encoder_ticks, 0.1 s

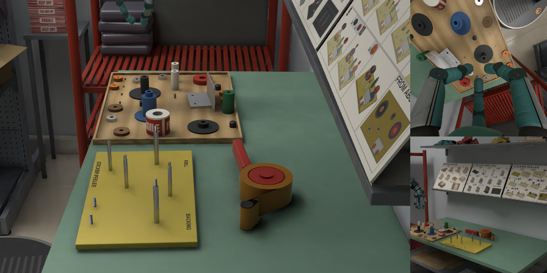R joints -19 24 100 -47 -112 -120, 494 56 238, -1 -5 -100, -42 90 -5, 24, tips 0 -20 152, 18 10 152, -18 10 152. Torso joints 811. Base. Camera 450 -1565 688, 12 89 -44, 99 -13 1
1832,2320,3187,1518,778,688,24,0,-20,152,18,10,152,-18,10,152,811,0,0,2048

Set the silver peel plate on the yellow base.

1854,2412,3083,1517,815,665,24,0,-20,152,18,10,152,-18,10,152,811,0,0,2048
